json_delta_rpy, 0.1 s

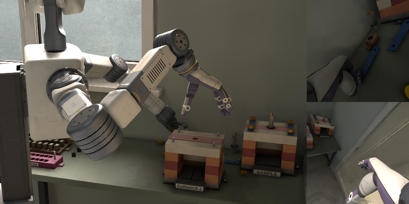R 420 -381 491, 0 0 -100, 100 0 0, 96, tips 15 -12 123, 21 106 124, 4 106 125, -13 107 122, -28 104 102. L 648 429 18, 1 0 -100, -87 -49 -1, 0, tips 21 -44 80, 17 -48 125, 6 -44 74, -10 -40 66, -22 -39 60. Base. Camera -40 -1502 896, 26 92 -30, 96 -27 0

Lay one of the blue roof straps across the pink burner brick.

{"left": {"position": {"x": -6.1, "y": 3.7, "z": -0.2}}}
